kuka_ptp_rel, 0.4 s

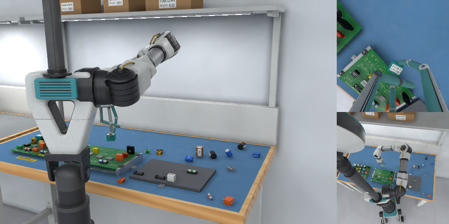R joints 113 21 -124 95 -70 64 -27, 498 -14 92, 0 0 -100, 0 -100 0, 56, tips 0 53 154, 23 11 202, -21 11 202. Torso joints 378. Base. Camera -1045 -452 599, 97 9 -25, 8 -100 -2

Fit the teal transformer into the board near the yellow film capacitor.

PTP_REL {A1 0.31, A2 -8.70, A3 -0.10, A4 -1.80, A5 2.86, A6 -2.06, A7 19.33}
GRIP(40.1)
SET_torso({t1 0.9})
